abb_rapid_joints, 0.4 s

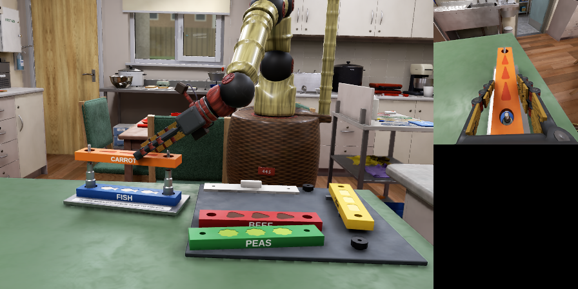R joints 3 15 77 37 116 -65 122, 674 -256 144, 4 -82 -58, -100 -4 -1, 55. Torso joints 254. Base. Camera 1574 144 363, -95 -23 -20, -24 97 3
MoveAbsJ [2.8,14.7,77.1,36.7,116.3,-65.1,121.6], vmax, fine, tool0;
g_MoveTo 55.0;
Set_torso [254.3];
Set_base [0.0,0.0,0.0];

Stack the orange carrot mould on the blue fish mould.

MoveAbsJ [2.7,20.8,77.4,34.5,114.3,-63.3,126.0], vmax, fine, tool0;
g_MoveTo 44.1;
Set_base [0.0,0.1,0.0];
